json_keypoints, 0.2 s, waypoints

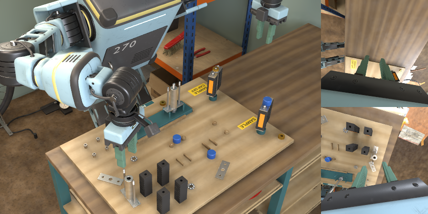R 572 -354 1019, 0 -1 -100, 44 -90 1, 44. L 436 299 1058, 0 0 -100, 100 1 0, 32. Base. Camera 1187 -723 1762, -61 47 -64, 61 79 0
{"right": {"points": [572.5, -352.8, 1139.4, 558.1, -325.0, 1019.1, 586.7, -382.6, 1019.6]}, "left": {"points": [436.0, 299.4, 1177.9, 461.7, 299.6, 1057.8, 409.9, 298.8, 1057.9]}, "base": [0.0, 0.0, 0.000]}

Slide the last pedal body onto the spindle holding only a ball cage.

{"right": {"points": [573.0, -353.5, 1092.0, 560.2, -329.0, 972.0, 584.6, -378.2, 971.9]}, "left": {"points": [435.1, 299.6, 1178.7, 461.8, 300.2, 1058.9, 410.0, 299.5, 1058.6]}, "base": [0.1, 0.6, 0.000]}
